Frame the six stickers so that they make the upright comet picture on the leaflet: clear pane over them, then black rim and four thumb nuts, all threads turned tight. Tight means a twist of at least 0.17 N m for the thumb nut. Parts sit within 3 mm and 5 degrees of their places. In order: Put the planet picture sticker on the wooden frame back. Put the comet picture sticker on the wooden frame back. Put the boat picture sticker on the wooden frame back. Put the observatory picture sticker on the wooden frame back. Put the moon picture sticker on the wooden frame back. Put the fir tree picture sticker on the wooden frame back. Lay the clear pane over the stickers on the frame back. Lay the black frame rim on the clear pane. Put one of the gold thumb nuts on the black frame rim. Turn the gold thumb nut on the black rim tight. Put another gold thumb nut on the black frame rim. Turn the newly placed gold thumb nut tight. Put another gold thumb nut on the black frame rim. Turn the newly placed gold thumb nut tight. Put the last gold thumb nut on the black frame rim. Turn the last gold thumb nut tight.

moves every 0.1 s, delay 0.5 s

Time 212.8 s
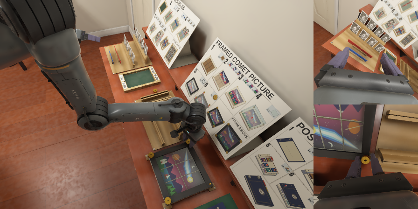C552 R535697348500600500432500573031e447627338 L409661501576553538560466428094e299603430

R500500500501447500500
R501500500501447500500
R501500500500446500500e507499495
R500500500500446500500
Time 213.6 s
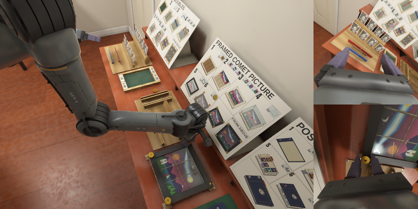C552 R535697348500600500433500426031e450627333 L409661501576553538560466428094e299603430

R499500501501499500500
hold
hold
R500500501500500500493
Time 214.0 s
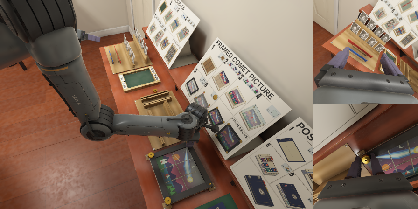C552 R536697348500600499514499401031e455626328 L409661501576553538560466428094e299603430

R500500501500500500504
hold
hold
hold
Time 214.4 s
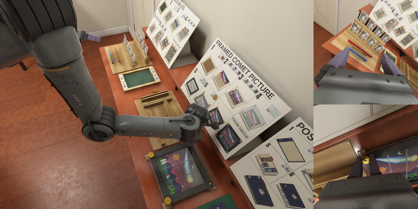C552 R536697348500600500518500402022e455626328 L409661501576553538560466428094e299603430

R500500501500522500500
R500501501500543500500
R500501501500550500500
R499501501500551500500
R499501501500551500500
R500501501500551500500
R500501501500551500500
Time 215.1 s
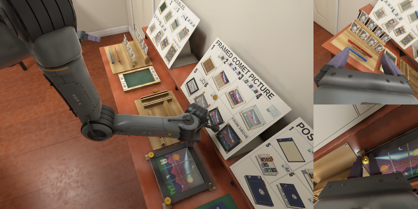C552 R536697348500600500486500401023e453627330 L409661501576553538560466428094e299603430

R500501501500551500500
R500501501500551500500
R500501501501551500500
R500501501501551500500
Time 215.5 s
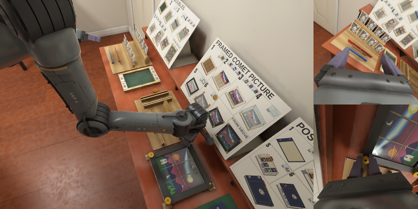C552 R536697348500600500421500439023e449627333 L409661501576553538560466428094e299603430

R500501501500551500500
R500501501500551500500
R500501501500551500500
R500501501500551500500e505499511
